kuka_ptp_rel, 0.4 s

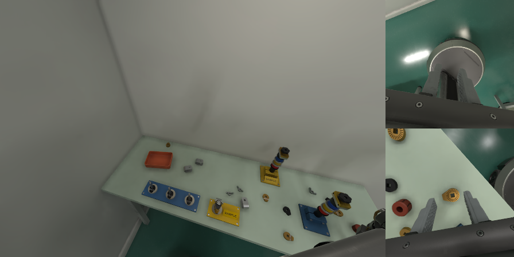R joints 71 102 -129 104 -41 -13 58, 95 -655 50, -15 -8 -98, -49 87 1, 50. L joints -32 16 -17 135 21 -100 -147, 190 259 19, 0 0 -100, 50 -87 0, 30. Torso joints 825. Base. Camera 133 -18 748, 73 -15 -67, -21 -98 0

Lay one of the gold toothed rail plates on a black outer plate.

R: PTP_REL {A1 -1.83, A2 -2.25, A3 -1.16, A4 -1.49, A5 3.01, A6 0.63, A7 0.78}
L: PTP_REL {A1 0.27, A2 0.02, A3 -0.12, A4 -0.09, A5 -0.21, A6 -0.24, A7 0.30}
